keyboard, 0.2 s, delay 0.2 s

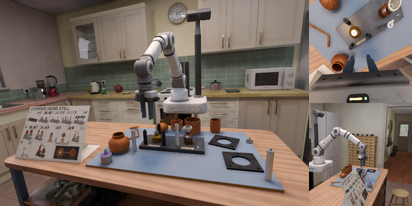R -47 209 717, 1 100 0, 72 0 -70, 36. Base. Camera 402, -1 20 98, 100 7 0

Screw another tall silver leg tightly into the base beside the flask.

> a24 f2 w2 q23
